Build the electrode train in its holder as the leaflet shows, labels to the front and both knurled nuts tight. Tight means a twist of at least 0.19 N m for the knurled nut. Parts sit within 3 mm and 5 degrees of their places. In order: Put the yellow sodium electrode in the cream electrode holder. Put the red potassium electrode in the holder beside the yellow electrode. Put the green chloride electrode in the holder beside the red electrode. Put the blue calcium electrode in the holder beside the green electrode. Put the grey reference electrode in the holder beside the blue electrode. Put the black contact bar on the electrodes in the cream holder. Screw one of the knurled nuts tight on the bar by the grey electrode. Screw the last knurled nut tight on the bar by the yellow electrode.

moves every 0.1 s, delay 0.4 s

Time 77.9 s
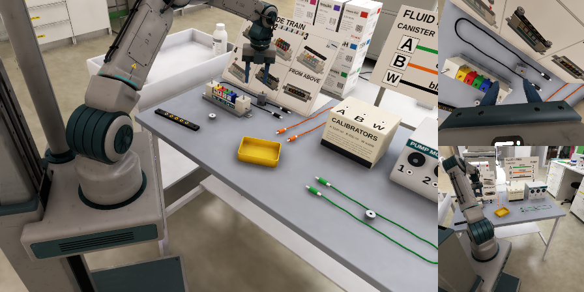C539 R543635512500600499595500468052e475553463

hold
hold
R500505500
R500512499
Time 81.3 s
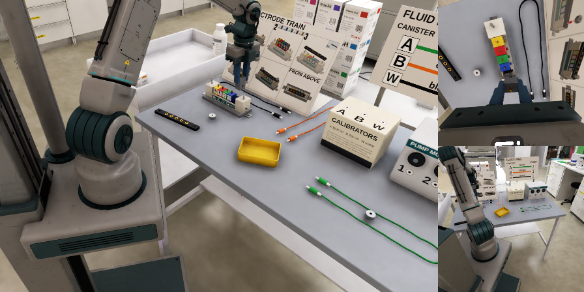C539 R523632502501600500571499570027e465534448

hold
R500505500500500501500
R500510499
R501516499
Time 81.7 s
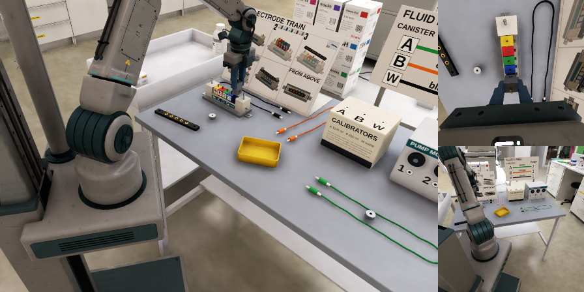C539 R522634502501600500569499572027e465534448

R501519500
R500518500
R500516500
R500515499
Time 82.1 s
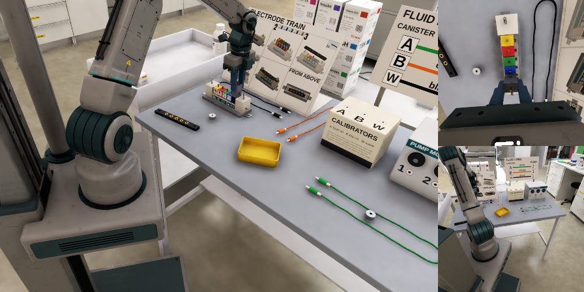C539 R522638502500600500569500572027e467536449

R500514500
R500509499
hold
hold
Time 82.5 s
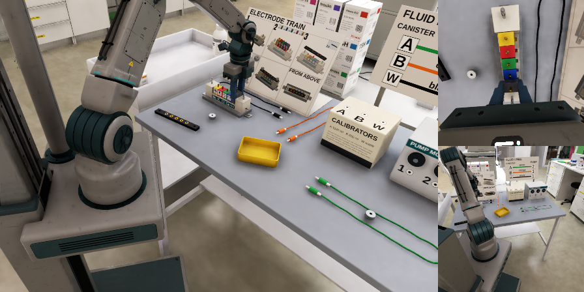C539 R522645502500600500569500572027e469539452

R500500500500500500515
R500500500500500500513
R500500500
hold
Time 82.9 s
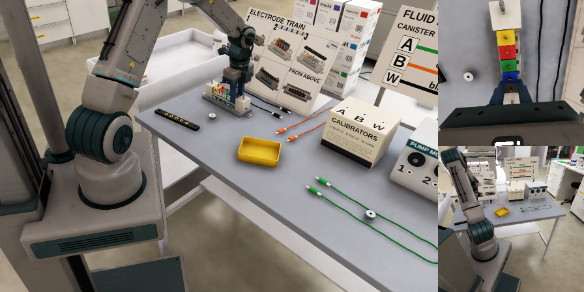C539 R522648502500600500569500572032e469539452

R500496500
R500488500500501500500
R497478499500506500506e489491495
R491469497500514500500
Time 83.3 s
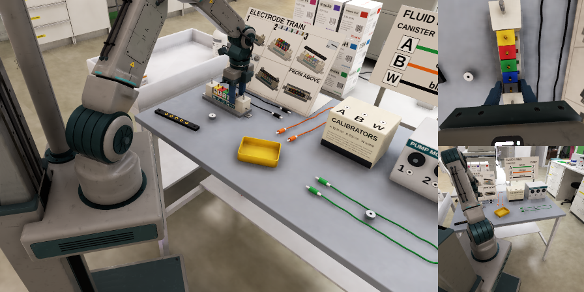C539 R522648502500600500569500572040e469539452

R483468494499527500500
R475478491499539500500
R470491489499547500500
R469497489500550500500e469490496
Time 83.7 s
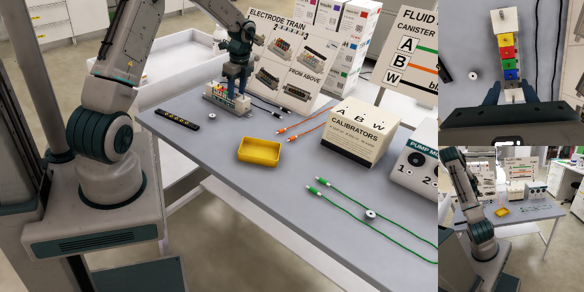C539 R521639501500600500576500565046e465536450

R469499489500551500500
R469500489500551500500
R469500488499551500500
R469499489499550501500e471495494
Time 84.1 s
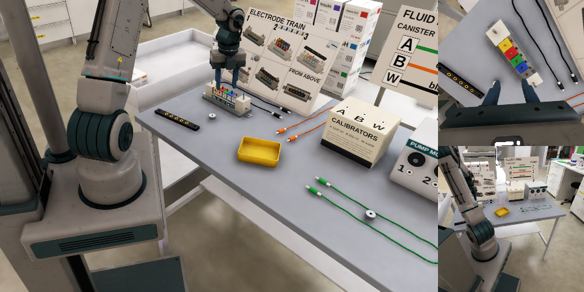C539 R507633496500600500600500496046e453529446

R468499489500550501500e470496494
R468500489500551500500
R469500489499551500500
R469500489499551501500
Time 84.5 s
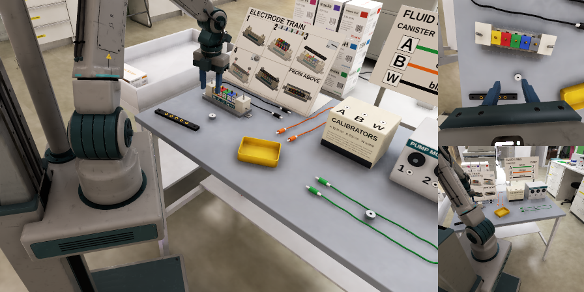C539 R494633491500600500570500429046e441526443

R469501489500550500500e471499491
R470504489500549500500e468502493
R473512490500543500500
R480525493499533500500
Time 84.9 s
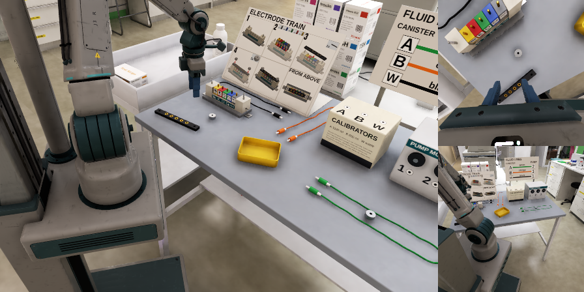C539 R482633487499600500511500401046e429524438

R489530495499520500500
R495525498500509500500
R499515498
R500506499
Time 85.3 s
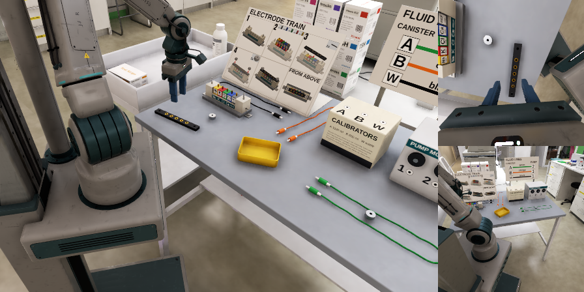C539 R470639482499600500450500413046e417527438

R500501500500500500500
hold
hold
R501505499
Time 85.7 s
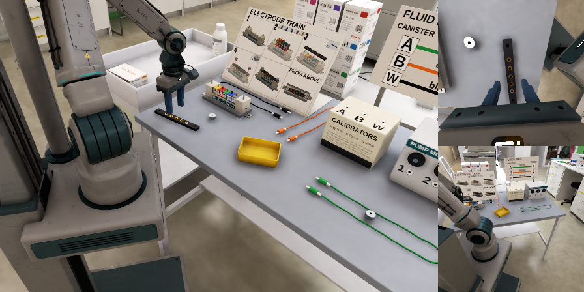C539 R469646482499600500444499417046e417530443

R502512499
R502517499
R501520499
R500518499
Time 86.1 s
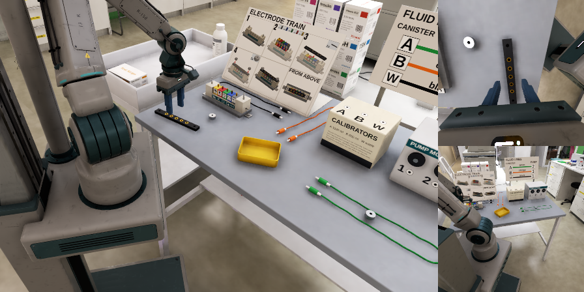C539 R469647481499600500443499418046e417530443

R500513499
R500507499e500504506
Re498502503
hold
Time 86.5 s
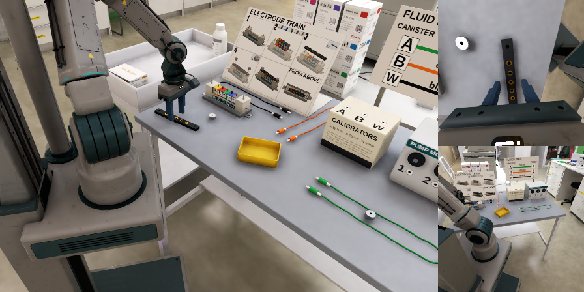C539 R470655481499600500444499417046e419533448

R500499500500500500460
R500500500500500500460
R500500500500500500472
hold
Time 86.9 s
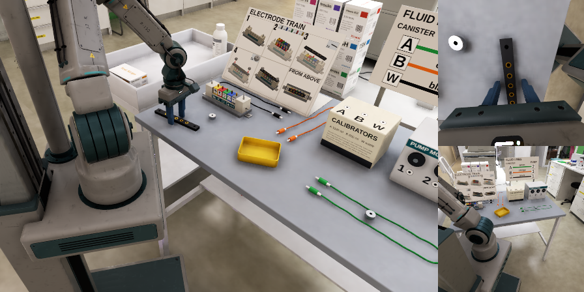C539 R470657481499600500443499418044e419534450

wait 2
R500492500
R501482500
R503466502
R509455506500501500500
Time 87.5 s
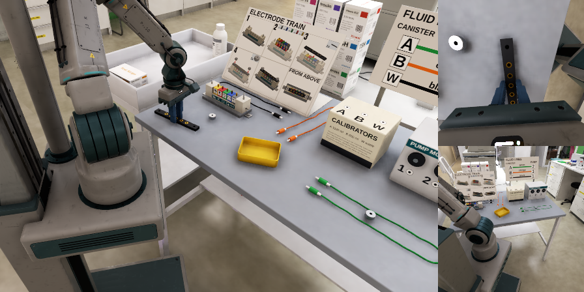C539 R470657481499600500443499418022e419534450

R521455514500502500500e502492489
R533464521500503500500e509503508
R545478528500505500500e518514525
R551489531500506500500e526521536
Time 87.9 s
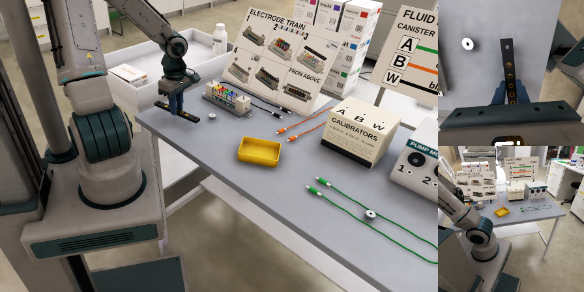C539 R471644482500600500443500418022e418529442

R554496533500505500500e532525538
R553498533501505500500e535527535
R548500530501505500500
R542501526501504500500
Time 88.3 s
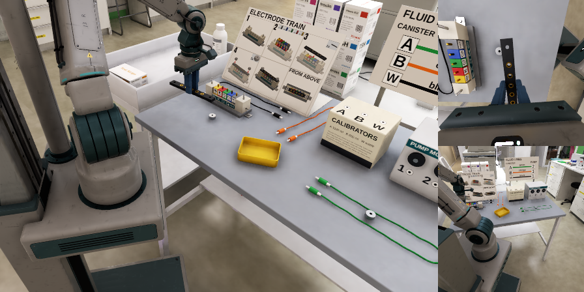C539 R489633494499600499438499422022e424534451

R530505518501503499500
R517507510
R507505504
R502501501500500500500
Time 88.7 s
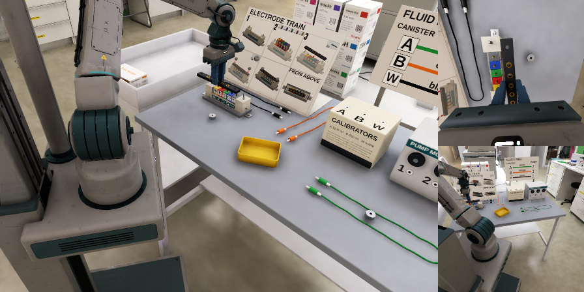C539 R511633508499600499432499427022e439545464

R500500500
hold
hold
R500502499
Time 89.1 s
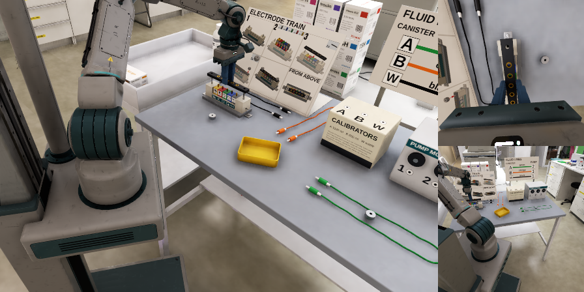C539 R514634510500600500431500427022e443548467

R500504499500501500500
R500506499
R500508499
R500510499
R501510499
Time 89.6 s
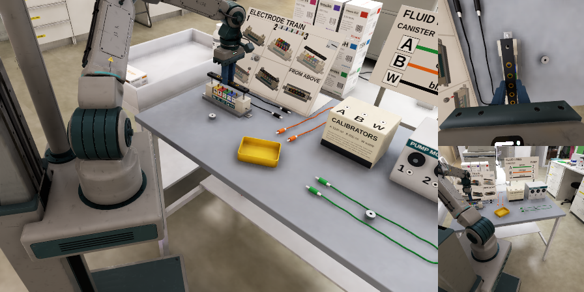C539 R513635510499600500431499427022e443549467

R501506500
R500502501
R498500501
R498501499
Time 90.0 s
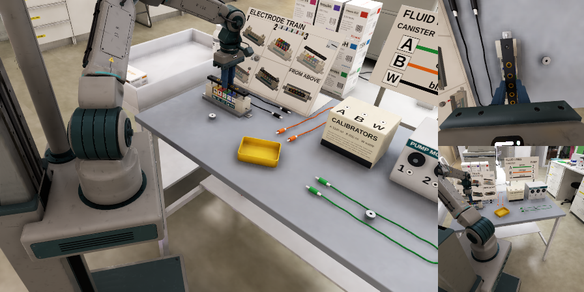C539 R513639510499600500431499428022e443550468

R499505499
R500508500500500500500
R500506500
hold
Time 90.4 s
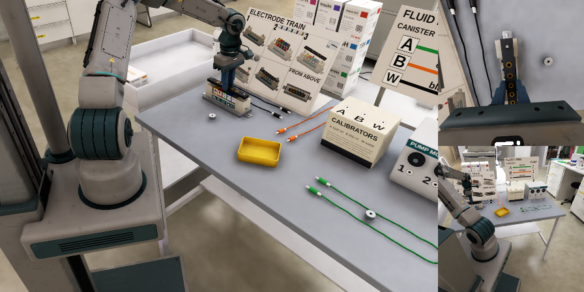C539 R513640510500600500431499428022e443550468

hold
R500501500500500500514
R500501500500500500513
hold
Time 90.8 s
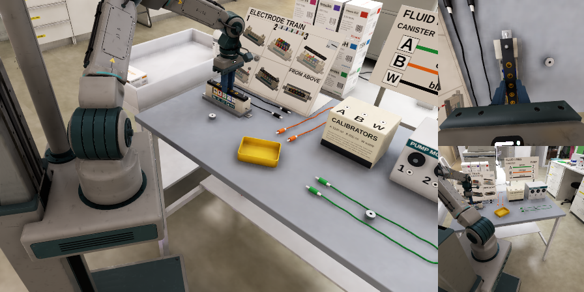C539 R513642510500600500431499428022e443551469

hold
R501495499
R502487498500499500500e497496497
R506481489500496500512e500491493
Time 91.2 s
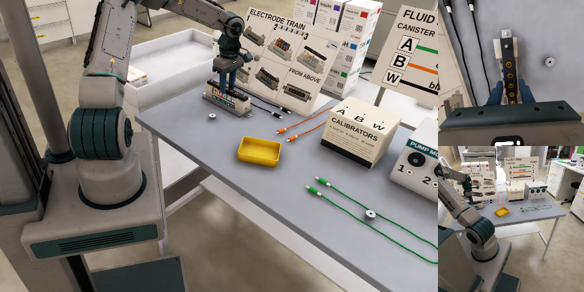C539 R513643510500600499431499428035e443551469

R514479476500492500500e507484487
R524483462500488500500e515482484
R531492452500484500500e522483483
R533499447500482500500e526485482
